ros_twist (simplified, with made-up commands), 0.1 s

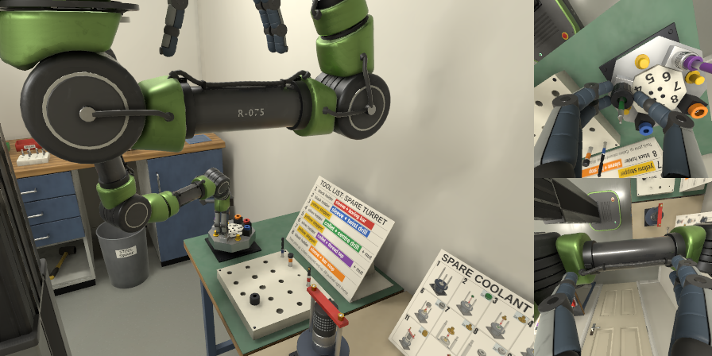R 258 -222 1616, 0 0 -100, 100 0 0, 126, tips 0 -75 146, 12 74 147, -12 74 147. L 469 458 918, 0 -1 -100, 56 83 -1, 28, tips 0 23 145, 12 -22 147, -12 -22 146. Base. Camera 85 -691 1639, 41 83 -39, 90 -44 0

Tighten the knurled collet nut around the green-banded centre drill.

right_twist: {linear: {x: 0.000, y: 0.000, z: 0.000}, angular: {x: 0.00, y: 0.00, z: 0.00}}
right_gripper: {position: 0.126}
right_thumb: {thumb_x: 0.000, thumb_y: 0.000, thumb_z: 0.000}
right_index: {index_x: 0.000, index_y: 0.000, index_z: 0.000}
right_middle: {middle_x: 0.000, middle_y: 0.000, middle_z: 0.000}
left_twist: {linear: {x: -0.006, y: -0.004, z: 0.001}, angular: {x: 0.01, y: 0.01, z: 2.00}}
left_gripper: {position: 0.030}
left_thumb: {thumb_x: 0.000, thumb_y: 0.000, thumb_z: 0.000}
left_index: {index_x: 0.000, index_y: 0.000, index_z: 0.000}
left_middle: {middle_x: 0.000, middle_y: 0.000, middle_z: 0.000}
cmd_vel: {linear: {x: 0.000, y: 0.000}, angular: {z: 0.00}}
